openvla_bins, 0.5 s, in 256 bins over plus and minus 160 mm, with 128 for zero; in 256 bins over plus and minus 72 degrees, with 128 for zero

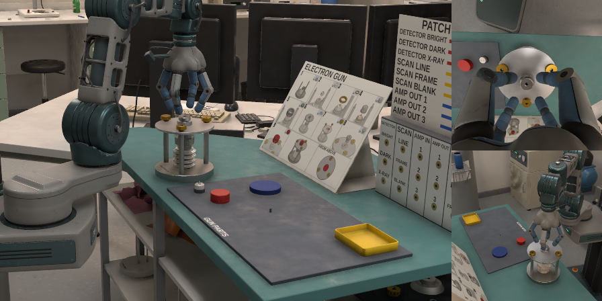R -109 -120 1889, -2 96 29, 33 -27 91, 57, tips 0 -38 157, 38 0 157, 0 38 157, -38 0 157. Base. Camera 625, 2 -96 -29

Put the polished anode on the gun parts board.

128 143 133 128 128 128 76 128 132 128 124 128 128 128 124 128 131 128 128 128 128 128
